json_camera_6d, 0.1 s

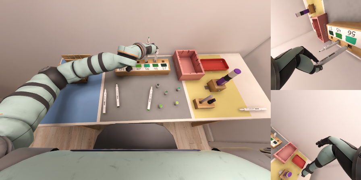R 397 -255 159, 0 43 90, 0 -90 43, 81, tips 13 -10 103, 18 89 104, 3 90 105. L 64 -224 516, -2 -63 78, -100 2 -1, 3, tips 13 -28 105, 13 -50 105, 6 -38 53. Base. Head 0 57. Camera 552, 0 -43 -90
{"right": {"position": [0.397, -0.255, 0.159], "rotation": [-1.000, 0.000, 0.002, 0.001, -0.901, 0.435], "gripper": 0.081, "thumb": [0.013, -0.010, 0.103], "index": [0.018, 0.089, 0.104], "middle": [0.003, 0.090, 0.105]}, "left": {"position": [0.064, -0.224, 0.516], "rotation": [0.010, 0.776, 0.631, -1.000, 0.022, -0.012], "gripper": 0.003, "thumb": [0.013, -0.028, 0.105], "index": [0.013, -0.050, 0.105], "middle": [0.006, -0.038, 0.053]}, "base": [0.000, 0.000, 0.000], "head": [0.000, 0.999]}

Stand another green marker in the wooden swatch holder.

{"right": {"position": [0.397, -0.255, 0.159], "rotation": [-1.000, 0.000, 0.002, 0.001, -0.900, 0.435], "gripper": 0.081, "thumb": [0.013, -0.010, 0.103], "index": [0.018, 0.089, 0.104], "middle": [0.003, 0.090, 0.105]}, "left": {"position": [0.071, -0.223, 0.530], "rotation": [0.007, 0.687, 0.726, -0.999, 0.036, -0.024], "gripper": 0.000, "thumb": [0.014, -0.042, 0.100], "index": [0.015, -0.036, 0.100], "middle": [0.006, -0.038, 0.053]}, "base": [0.000, 0.000, 0.000], "head": [0.000, 0.998]}
